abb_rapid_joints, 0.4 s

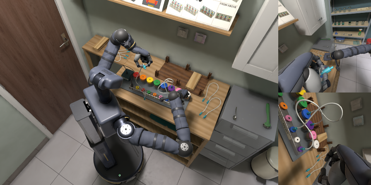R joints 94 51 -81 119 60 -72 10, 554 -173 1089, 39 -35 -85, 64 77 -2, 10, tips 18 29 107, 18 65 108, 6 43 74, -10 40 66, -21 39 60. L joints 127 24 -51 99 108 -98 81, 317 -14 1419, -15 -40 -90, -94 34 0, 1, tips 19 -35 106, 19 -57 107, 6 -45 63, -10 -43 56, -22 -42 51. Torso joints 696. Base. Camera -63 -646 2204, 27 51 -81, 86 -50 -3
T_ROB_R: MoveAbsJ [93.6,51.3,-81.0,119.0,60.2,-72.1,10.3], vmax, fine, tool0;
T_ROB_R: g_MoveTo 10.2;
T_ROB_R: Set_thumb [17.6,28.8,106.6];
T_ROB_R: Set_index [17.8,64.7,108.0];
T_ROB_R: Set_middle [6.3,43.5,74.2];
T_ROB_R: Set_ring [-9.7,40.1,66.4];
T_ROB_R: Set_little [-20.8,39.2,59.8];
T_ROB_L: MoveAbsJ [126.7,23.7,-51.1,98.7,107.7,-98.0,81.2], vmax, fine, tool0;
T_ROB_L: g_MoveTo 0.8;
T_ROB_L: Set_thumb [19.1,-35.0,105.6];
T_ROB_L: Set_index [18.7,-57.0,107.2];
T_ROB_L: Set_middle [6.4,-44.6,63.1];
T_ROB_L: Set_ring [-9.9,-43.3,56.0];
T_ROB_L: Set_little [-22.0,-42.0,50.6];
Set_torso [695.9];
Set_base [0.0,0.0,0.0];

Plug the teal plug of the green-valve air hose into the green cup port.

T_ROB_R: MoveAbsJ [84.8,50.7,-86.3,127.8,41.2,-56.2,-2.1], vmax, fine, tool0;
T_ROB_R: g_MoveTo 10.4;
T_ROB_R: Set_thumb [17.8,28.3,106.5];
T_ROB_R: Set_index [17.8,64.8,107.8];
T_ROB_R: Set_middle [6.2,43.7,73.9];
T_ROB_R: Set_ring [-9.7,40.2,65.8];
T_ROB_R: Set_little [-21.3,39.5,59.4];
T_ROB_L: g_MoveTo 0.0;
T_ROB_L: Set_thumb [21.0,-51.2,96.3];
T_ROB_L: Set_index [21.8,-41.3,97.6];
T_ROB_L: Set_middle [6.4,-44.7,63.0];
T_ROB_L: Set_ring [-10.2,-42.7,55.8];
T_ROB_L: Set_little [-21.6,-42.0,50.5];
